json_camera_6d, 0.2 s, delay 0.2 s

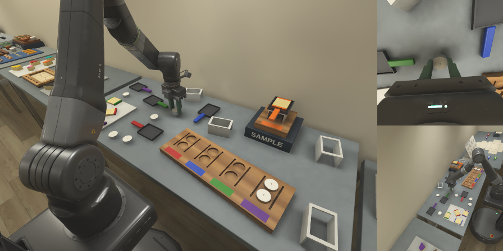R -60 -76 871, 6 78 62, 73 40 -56, 37. Base. Camera 512, -5 -78 -62
{"arm": {"position": [-0.060, -0.076, 0.871], "rotation": [0.685, -0.484, 0.545, 0.727, 0.397, -0.561], "gripper": 0.037}, "base": [0.000, 0.000, 0.000]}

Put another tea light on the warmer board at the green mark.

{"arm": {"position": [-0.026, -0.073, 0.801], "rotation": [0.685, -0.484, 0.545, 0.727, 0.396, -0.561], "gripper": 0.034}, "base": [0.000, 0.000, 0.000]}
